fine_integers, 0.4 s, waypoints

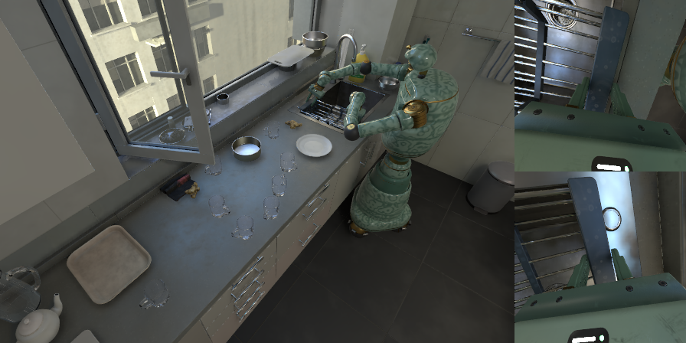R 683 -156 26, 38 16 -91, 89 -32 31, 40. L 344 -12 29, -8 -26 -96, -94 34 -2, 39. Base. Camera 341 1669 1137, 28 -65 -71, -93 -37 -3
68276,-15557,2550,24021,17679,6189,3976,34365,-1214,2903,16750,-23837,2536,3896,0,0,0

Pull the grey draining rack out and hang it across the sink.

68251,-15749,1716,23953,17715,6090,2976,34291,-1220,1930,16818,-23831,2404,2892,-7,-21,0
